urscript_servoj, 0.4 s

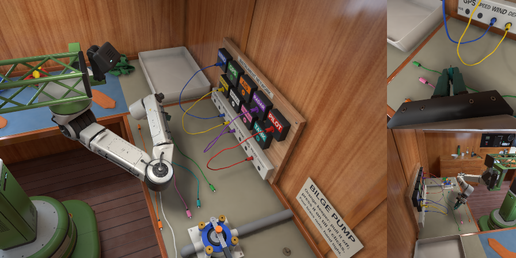R joints 54 77 -86 142 -133 76 46, 716 138 926, 62 36 -69, 61 -78 14, 14. Torso joints 331. Base. Camera 453 -827 1865, 28 64 -71, 94 -34 5
servoj([0.9505, 1.3438, -1.4943, 2.4789, -2.3160, 1.3350, 0.7953])
rq_move(218)
set_torso([0.331])
set_base([0.000, 0.000, 0.0000])

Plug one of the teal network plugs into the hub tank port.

servoj([1.0646, 1.4164, -1.4502, 2.3952, -2.3286, 1.4107, 0.8350])
rq_move(255)
